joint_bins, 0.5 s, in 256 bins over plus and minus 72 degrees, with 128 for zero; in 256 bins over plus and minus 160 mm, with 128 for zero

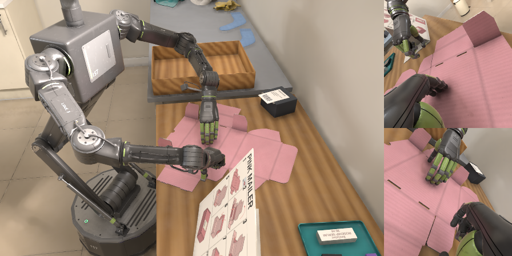R joints 67 30 -76 57 114 -59 -76, 581 -120 815, 8 13 -99, 9 99 14, 29, tips 16 16 107, 16 77 108, 6 43 74, -10 40 66, -21 39 59. L joints 56 41 -74 94 81 -49 -27, 478 94 795, 2 -3 -100, -33 94 -3, 96, tips 16 13 122, 21 -106 124, 4 -108 125, -13 -107 122, -29 -105 102. Torso joints 398. Base. Camera 855 -857 1639, -33 71 -62, 92 39 -3

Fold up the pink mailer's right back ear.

124 125 128 125 126 134 129 77 128 128 128 128 128 128 128 128 128 128 128 128 128 128 128 128 128 128 128 128 128 128 237 128 128 128 128 128 128 128 131 128 128 128 128 128 128 128 128 128 128 128
